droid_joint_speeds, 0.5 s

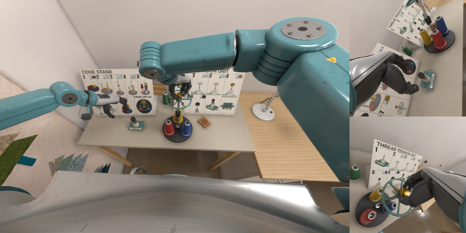R joints 97 -2 -101 86 71 -107 137, 447 3 1164, 0 0 -100, 64 -77 0, 24, tips 16 27 124, 25 66 125, 6 66 125. L joints 51 73 -69 111 75 -40 -5, 423 302 1050, 0 0 -100, -76 65 0, 52, tips 15 -13 125, 23 -80 126, 6 -81 125. Torso joints 484. Base. Head 3 56. Camera 93 3 1528, 55 3 -83, 5 -100 0

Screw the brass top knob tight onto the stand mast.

[0.05, 0.65, -0.07, 0.74, -0.51, 1.07, -1.53, 0.72, -0.001, -0.003, 0.000, -0.002, 0.002, 0.000, 0.000, 0.003, 0.000, -0.01, 0.00, 0.00, 0.00, 0.00, 0.01, 0.00, 0.45, 0.000, 0.000, 0.000, 0.000, 0.000, 0.000, 0.000, 0.000, 0.000, 0.003, 0.000, 0.000, 0.000, 0.00, 0.00]
